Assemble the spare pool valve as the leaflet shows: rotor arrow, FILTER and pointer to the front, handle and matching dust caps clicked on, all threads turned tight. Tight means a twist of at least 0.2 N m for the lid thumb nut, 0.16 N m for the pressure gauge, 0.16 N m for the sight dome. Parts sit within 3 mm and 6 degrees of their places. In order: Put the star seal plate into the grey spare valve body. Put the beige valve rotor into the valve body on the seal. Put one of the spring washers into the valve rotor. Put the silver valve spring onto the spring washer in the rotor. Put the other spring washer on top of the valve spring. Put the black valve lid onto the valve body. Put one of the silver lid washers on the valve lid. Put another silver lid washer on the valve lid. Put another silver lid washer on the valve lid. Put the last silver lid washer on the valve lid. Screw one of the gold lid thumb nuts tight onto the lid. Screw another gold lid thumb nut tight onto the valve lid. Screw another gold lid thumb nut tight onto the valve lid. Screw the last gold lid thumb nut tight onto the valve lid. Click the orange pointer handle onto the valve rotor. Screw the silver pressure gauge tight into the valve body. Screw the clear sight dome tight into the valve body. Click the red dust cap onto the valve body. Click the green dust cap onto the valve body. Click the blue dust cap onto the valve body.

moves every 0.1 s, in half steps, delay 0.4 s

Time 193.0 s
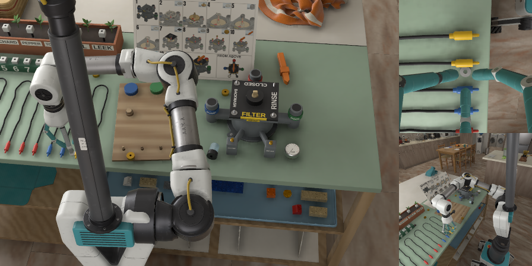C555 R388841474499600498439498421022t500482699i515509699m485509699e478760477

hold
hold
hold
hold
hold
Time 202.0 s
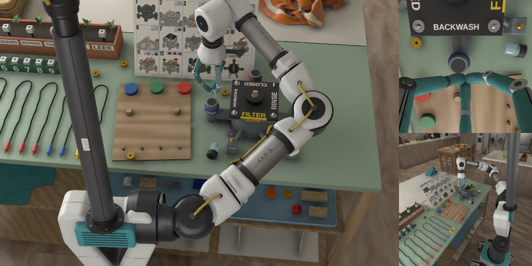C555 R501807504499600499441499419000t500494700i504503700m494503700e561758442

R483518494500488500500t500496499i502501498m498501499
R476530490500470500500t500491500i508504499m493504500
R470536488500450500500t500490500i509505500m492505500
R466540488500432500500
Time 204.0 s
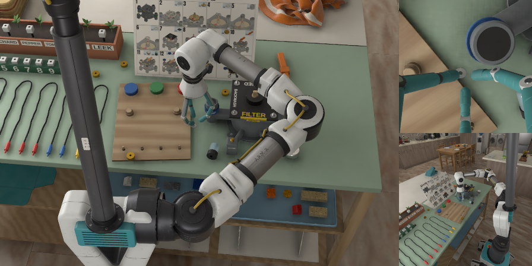C555 R488841499501600498541498409020t500483699i514508700m486508699e559773448

R497472496t500499500i502501500m499501500
R497446496t500493500i507504500m494504500
R496408498t500488500i511506500m489506500e495462497
R488390501499500502500t500484500i514508500m486508500e488454503
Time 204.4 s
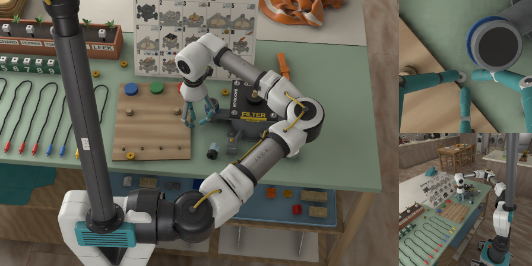C555 R488843499501600498540498409020t500483699i514508700m486508699e559774448

R455394514501500512500t500483500i515509500m485509500
R417420524505500522500t500483500i515509500m485509500
R394472531506500529500t500483500i515509500m485509500
R394520531506500529500t500484500i515509500m485509500
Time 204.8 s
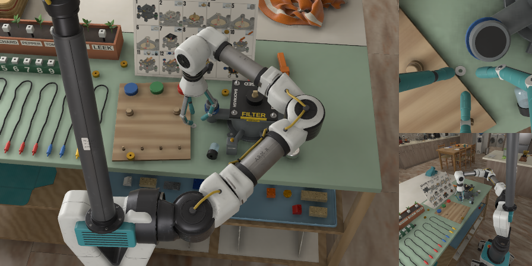C555 R488832499500600498540498409044t500471699i525514700m476514699e558769448

R416556521505500527500t500484500i515509500m485509500
R442572514504500524500t500484500i515509500m485509500
R466568506503500517500t500483500i515508500m485508500
R481558502t500483500i515508499m485508499
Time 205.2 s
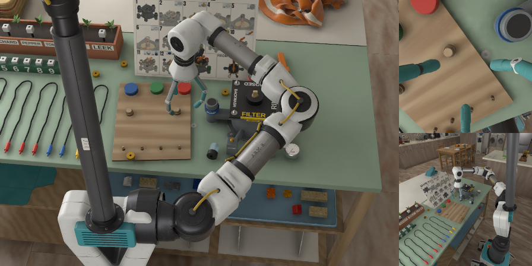C555 R470825505485599501540507409095t500446699i546527700m454527700e553768453

R489536499503500504500t500483500i515508499m485508499
Rt500483500i515509500m485509500
Ri511506500m489506500
hold
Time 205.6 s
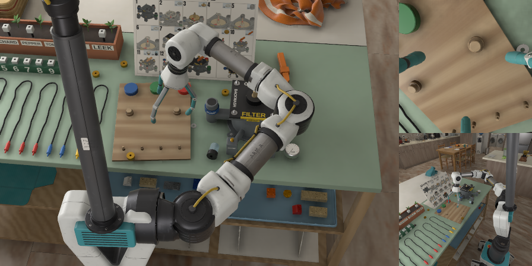C555 R464835506477597502539511409134t500426699i563537700m437537700e554775454

hold
hold
R509482495t500506500i495497500m506497500e506488492
R519470494499504497500t500512500i490495500m511494500e511482487
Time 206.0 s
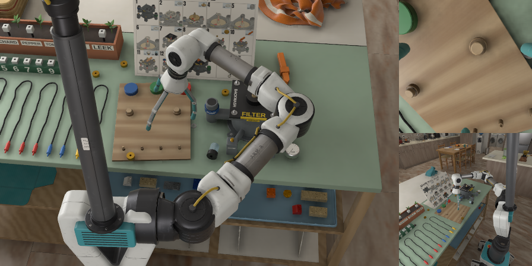C555 R464838506476597503539512409170t500409699i579545699m421545699e554777454

R534470490498518490500t500512500i490494500m511494500
R545482484496532480500t500512500i490494500m511494500
R558500481495550469500t500512500i490494500m511494500
R568510480496560462500t500512500i490494500m511494500
R566518479499562462500t500512500i490494500m511494500
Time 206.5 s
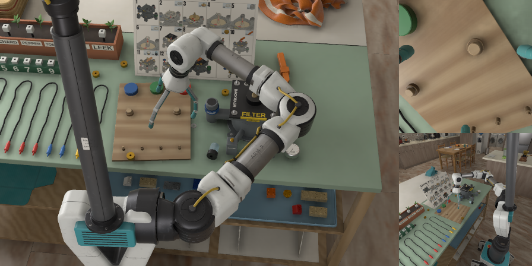C555 R467835506477597503537511408147t500420700i570540700m432540699e555774453

R560524482500556464500t500512500i490494500m511494500
R544528488502542472500t500512500i490494500m511493500
R529530492502526483500t500512500i489494500m511493500
R514522494t500512500i489494500m511494500
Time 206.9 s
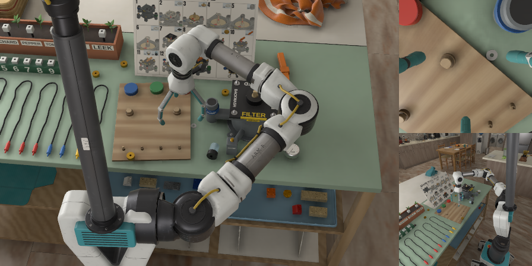C555 R480837502500600505505505400112t500438700i556532700m447531699e555769452

R506512496500504496500t500512500i489494500m511494500
Rt500512500i489494500m510494500
Rt500512500i489494500m510494500
Rt500512500i489494500m510494500
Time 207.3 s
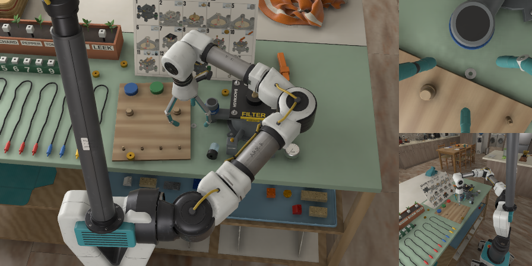C555 R486841501510599505490506401080t500454700i542524700m461523699e555769452

Rt500512500i489494500m510494500
Rt500512500i489494500m510494500
Rt500505500i490494500m504498500
Rt500505500i496497500m504498500
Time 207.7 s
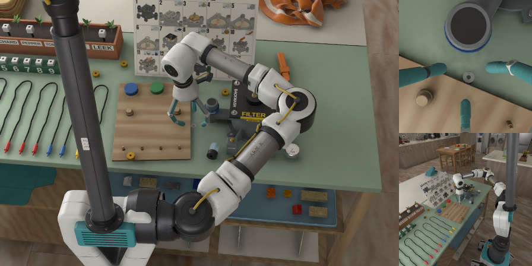C555 R486842501511599505490506401053t500468700i530517700m472516699e554769453

Ri498499499
Rt500512496i488493495m514492495
Rt500501500i498499500m502499500
hold
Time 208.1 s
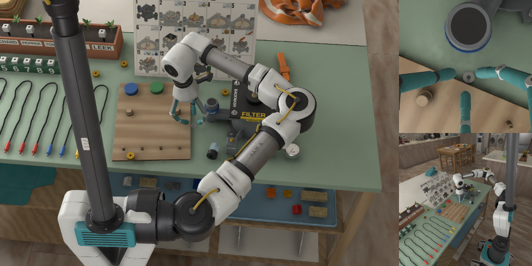C555 R486842501511599505490506401031t500478700i518510700m480511699e554769453

hold
R490482502501500503500t500498501i503502501m497501501
R482470509502500505500t500493500i506504500m494503500
R465460525506500516500t500488500i511506500m490506500
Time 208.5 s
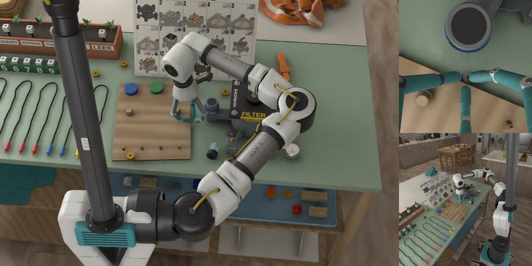C555 R486842501511599505490506401023t500482699i515509699m485509699e554769453

R452462539507500526500t500484500i514508500m486508500e500500500
R444470551510498534500t500483500i515508500m485509500
R441476553513498537500t500483500i515509500m485509500
R444490551512498535500t500483500i515509500m485509500
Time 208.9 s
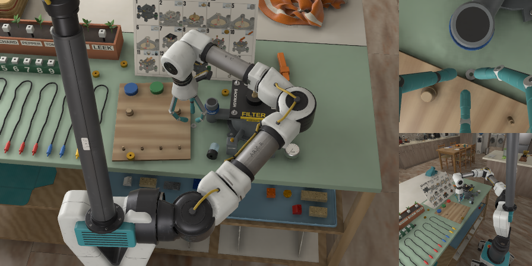C555 R482837504506600506490507401043t500472700i524514699m476514699e554768453

R452500543510500529500t500484500i515509500m485509500
R465514532506500519500t500484500i515509500m485509500
R478522518t500484500i515509500m485509500
R488520507t500483500i515509500m485508500
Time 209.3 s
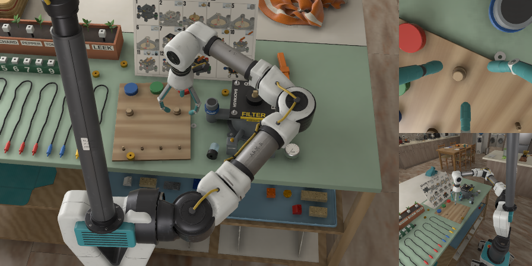C555 R473834512488599511489510401082t500452700i541524700m460524700e554770453

Rt500483500i515508500m485508500
R496502498t500483500i515508500m485508500
Rt500485500i514508500m486508500
hold
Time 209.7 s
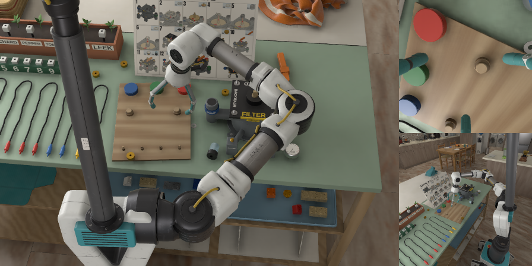C555 R468837516481597514488512401127t500430700i560535700m440535700e554774454

hold
R498500499
R498502499
R498506499
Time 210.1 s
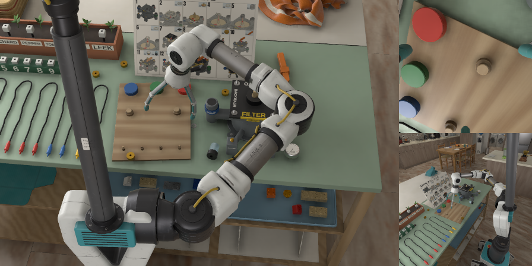C555 R468838517480597514488512401170t500409700i579546700m421545700e554774454

R497510496
R497512496
R497512496
R498512499
R498512499
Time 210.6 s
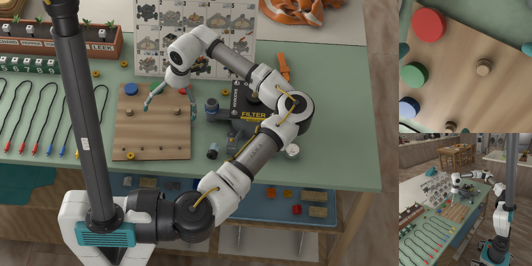C555 R468839517480597514488512401170t500409700i579546700m421546700e554774454

R498512499
R498510499
R498498499
hold
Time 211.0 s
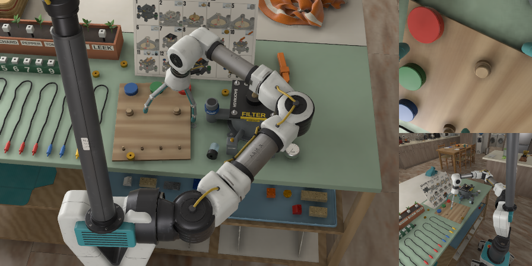C555 R468842517480597514488512401170t500409700i579546700m421546700e554775454

hold
hold
hold
hold
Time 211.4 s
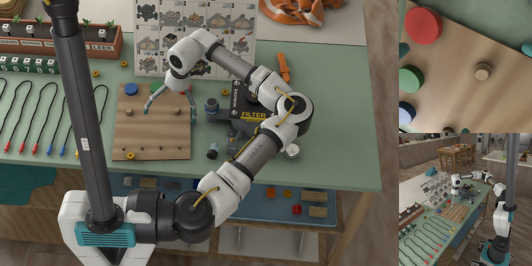C555 R468842517481597514488511401170t500409700i579546700m421546700e553776455

R497498496i500499500
R497500496502498501500
R498500495i500499499
R502502487
R504502478
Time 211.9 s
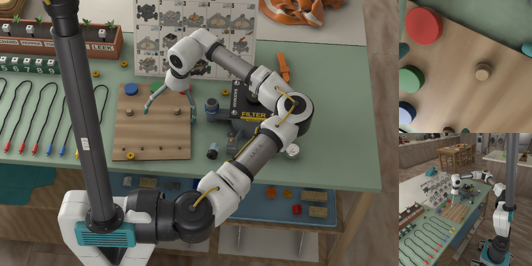C555 R468842517481597514488512401170t500409700i579546700m421546700e554776454

R505500471
R505500467
R503500466i501503500
R505500467i502504500
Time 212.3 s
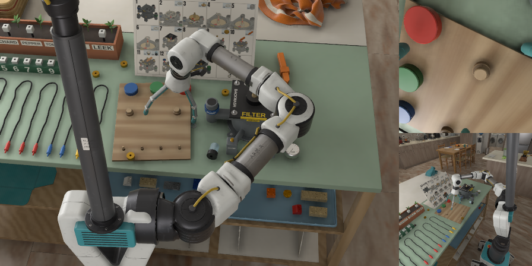C555 R468842515481597514489512401168t500409700i578543699m421546700e555776453

R505500467
R505500467i502505500
R505500467
R504502464i502505499
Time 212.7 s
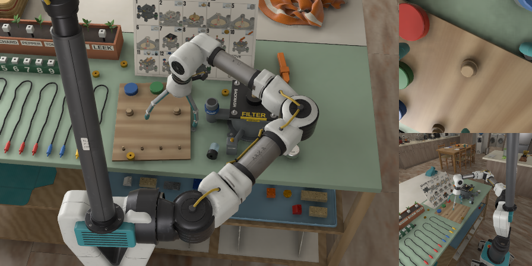C555 R469842510481597514489512401168t500409700i578543700m421546700e557776451

R504502464
R503502466
R503500475
R501496485
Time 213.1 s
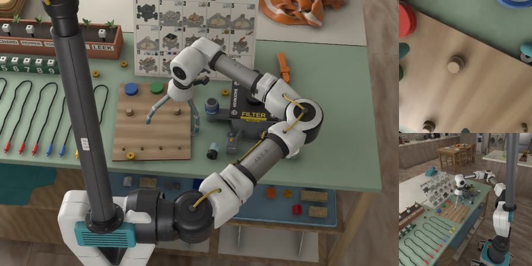C555 R470842505481597514489512401169t500409700i579545700m421546700e560776448

R499482493
R499468497i501502499
R498468499i500499500
Ri499497501
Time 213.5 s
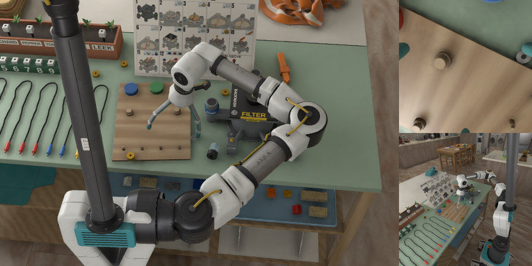C555 R471842501481597514489512401170t500409700i580547699m421546700e562776446

R498492499
hold
hold
hold
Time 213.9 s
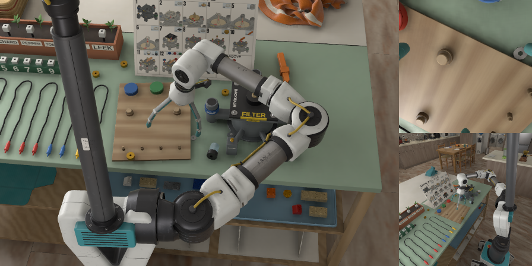C555 R471838501480597514489512401171t500409700i580547699m421546700e562775446

R507484490t500501500i498499500m502499500
R518470482499496497500t500507500i494496500m507496500
R534470467496484489500t500511500i491495500m510495500
R547482458494466481500t500510499i491495499m509495499e515486478
R559500447491450473500t500510499i491495499m509495499
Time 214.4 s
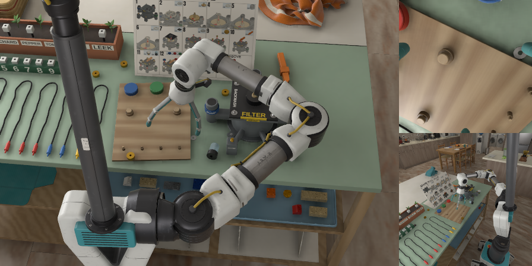C555 R471838501480597514489512401170t500409700i579546700m421546700e562775445

R568514442486442469500t500511500i490495500m510494500
R566524441485442471500t500512500i489494500m511493500
R556532449484448474500t500512500i489494500m511493500
R536538467488464483500t500512500i490494500m511494500
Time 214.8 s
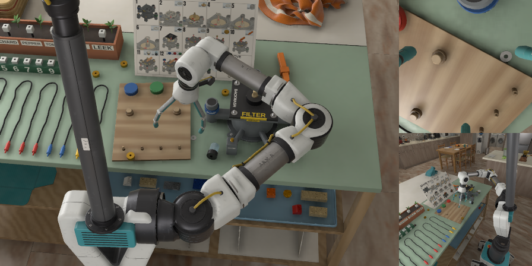C555 R478834496485598511501511401144t500421700i568539700m433539699e564773442

R519536480t500512500i489493500m511494500
R506528492t500512500i489493500m511494500
Rt500512500i490494500m511494500
Rt500512500i489494500m510494500
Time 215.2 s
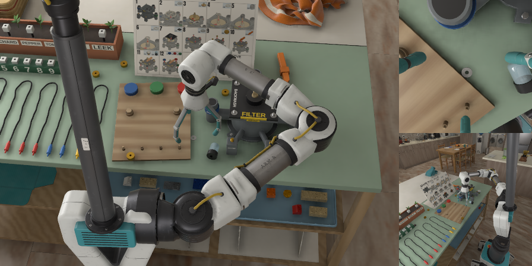C555 R489839487498600500533501406113t500437699i555532699m446531699e566774440

Rt500512500i490494500m510494500
Rt500512500i490494500m510494500
Rt500512500i490494500m510494500
Rt500512500i490494500m510494500
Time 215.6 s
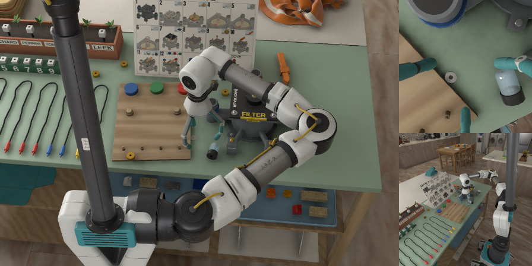C555 R491843485501600498538498407077t500455700i540523699m462522699e566775440

Rt500512500i490494500m510494500
Rt500512500i490494500m510494500
Rt500505500i490494500m509495500
Rt500505500i496498500m504498500
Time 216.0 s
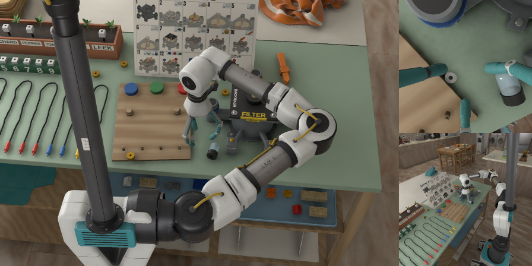C555 R491843485501600498537498407051t500469700i529516699m473516699e566775440

Rt500503500i496498500m503498500
Rt500509498i491495497m509495497
R496492500500496500500t500501500i499499500m501500500
R488482507500488500500t500498501m498501501
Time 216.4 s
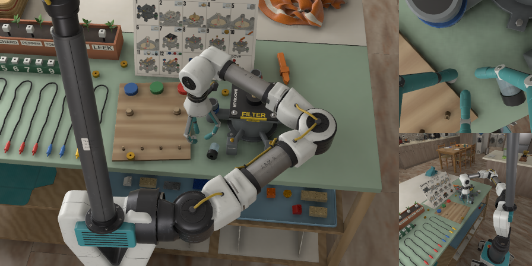C555 R491843485501600498537498407024t500481700i516509699m485509699e566775440

R480480513500482500500t500496501
R478494514500480500500
R481510511500482500500
R488514505
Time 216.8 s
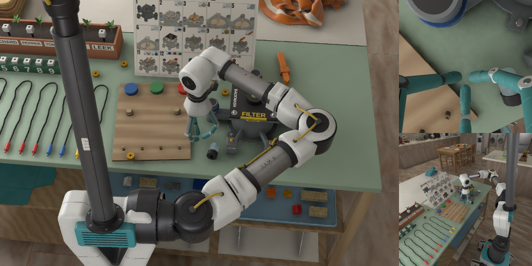C555 R491843485501600498538498408013t500486699i511506698m489507698e566775441

hold
R496500498
hold
hold
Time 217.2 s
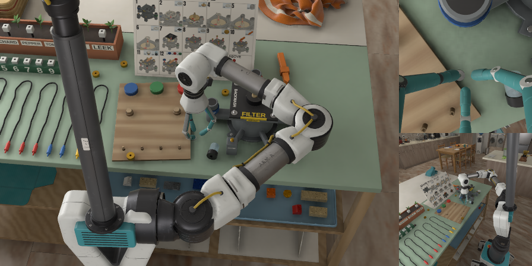C555 R488843487501600498548498412019t500484700i514508699m486508700e563775444

hold
R498502499
R498506499501498498500
R498510499
R496512498
R497512496500500500500
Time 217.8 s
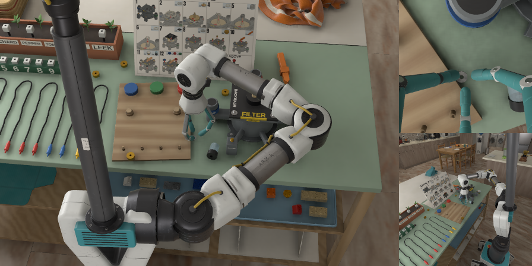C555 R488843488501600498549498413019t500484700i514508699m486508700e563775444

R497512496e504502495
R499512497
R498512499
hold
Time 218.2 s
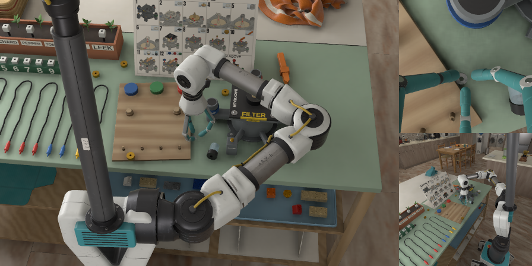C555 R488846488501600498550498413019t500484700i514508699m486508700e563776444

hold
R499498497
hold
Rt500499500
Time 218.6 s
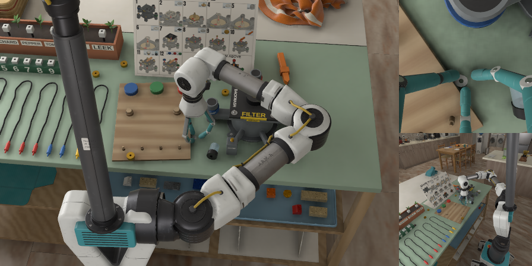C555 R488847488501600498550498413019t500484699i514508699m487508699e563776444

Rm499500500
hold
Rm498500500
Rt500504500i496498500m503498500
Rm504498500
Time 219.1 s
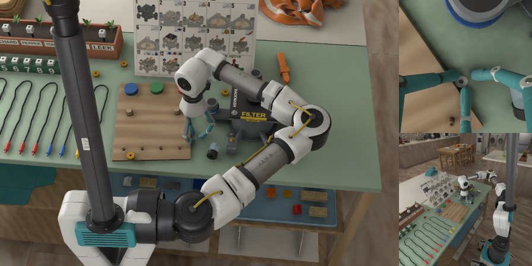C555 R488847488501600498550498413019t500484699i514508699m486508699e563776444

Rt500504500i496498500m504498500
Rt500504500i496498500m504498500
Rt500504500i496498500m504497500
Rt500505500i496498500m500499500
Rt500499500i496498500m500500499
Rt500499500i496498500
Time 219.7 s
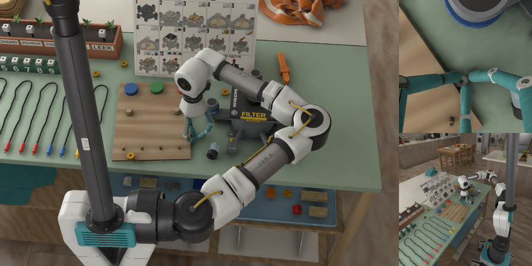C555 R488847488501600498550498413010t500489699i509505699m489507700e563776444

Rt500503499i498499499m504497499
Rt500506499i497498498m507495498
R498494499
R498480499
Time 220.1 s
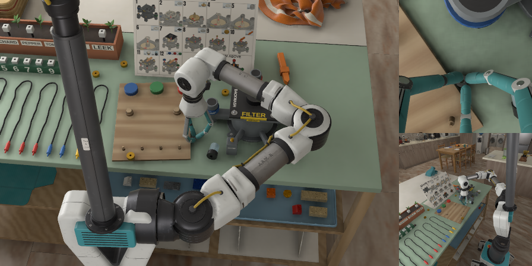C555 R488847488501600498550498413006t500489699i504502699m489507699e563776444

R498462499t500505498
R500444500t500503499i497498499m504498499
R505430503t500503499
R513426504t500502501i499499501m501500501
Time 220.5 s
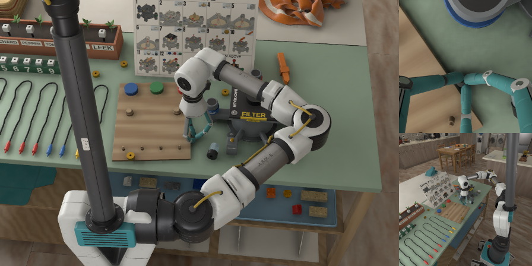C555 R488846488501600498550498413000t500493699i503502698m493504699e563776444

R512446503t500504501m503499501
R506470501
Rt500503499m502499499
Rt500507497i493495497m507496497
